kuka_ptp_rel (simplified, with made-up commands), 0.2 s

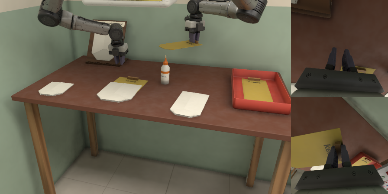R joints 51 36 -69 95 59 -89 10, 512 -183 180, 0 0 -100, 69 -73 1, 13. L joints 35 45 -79 109 33 -70 66, 391 206 66, 21 -1 -98, -5 -100 -1, 20. Torso joints 511. Base. Camera -931 -305 516, 87 24 -43, 26 -96 0

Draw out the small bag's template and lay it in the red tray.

R: PTP_REL {A1 -1.21, A2 3.74, A3 0.03, A4 2.19, A5 0.33, A6 1.44, A7 -3.51}
R: GRIP(0.0)
L: PTP_REL {A1 -0.03, A2 -0.09, A3 -0.01, A4 0.00, A5 -0.05, A6 -0.03, A7 0.07}
